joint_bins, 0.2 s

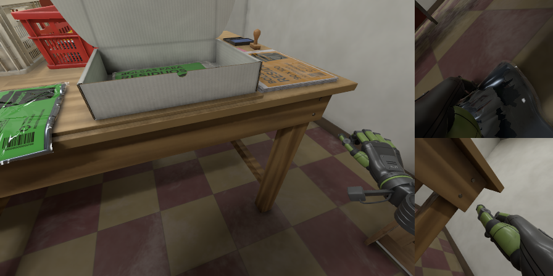R joints 46 79 -63 121 -18 -41 98, 545 -340 611, 74 0 -68, 68 0 74, 0, tips 64 96 80, 23 80 105, 4 84 111, -13 78 106, -31 68 91. L joints -19 13 23 33 -45 25 50, 105 423 10, -1 0 -100, -97 -25 1, 96, tips 15 19 120, 21 -109 123, 4 -117 119, -13 -109 120, -28 -104 103. Torso joints 11. Base. Head 10 40. Camera 102 13 990, 76 13 -64, 17 -98 0

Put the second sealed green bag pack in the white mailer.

128 128 128 128 128 128 128 0 128 128 128 128 128 128 128 128 128 128 128 128 128 128 128 124 127 127 133 128 127 130 255 128 125 129 128 128 128 128 128 128 129 125 127 128 128 128 128 128 128 128 128 128
